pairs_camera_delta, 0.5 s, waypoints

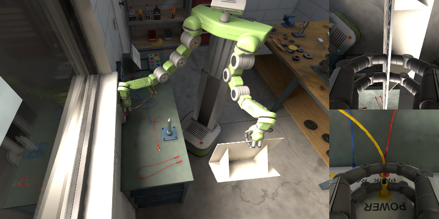R -295 6 1458, -3 64 77, 14 77 -63, 0, tips 18 -5 129, 18 4 129, -18 10 128, -18 -10 129. L 538 206 1125, 1 63 77, 10 77 -63, 0, tips 18 13 129, 18 -2 128, -18 -2 129, -18 13 129. Base. Camera 1250, -1 -63 -78

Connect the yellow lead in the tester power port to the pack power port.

R: position x=+2 y=-1 z=+0 rotation rx=+0.0 ry=-0.1 rz=+0.1 grip=+28 thumb thumb_x=+0 thumb_y=-17 thumb_z=+3 index index_x=+0 index_y=+19 index_z=+3 middle middle_x=+0 middle_y=+11 middle_z=+2 ring ring_x=+0 ring_y=-12 ring_z=+2 | L: position x=+1 y=-1 z=-1 rotation rx=-0.2 ry=+0.0 rz=+0.0 thumb thumb_x=+0 thumb_y=-10 thumb_z=-7 index index_x=+0 index_y=+17 index_z=-15 middle middle_x=+0 middle_y=+17 middle_z=-14 ring ring_x=+0 ring_y=-18 ring_z=-12 | base forward=+0 left=+0 turn_left=+0.0
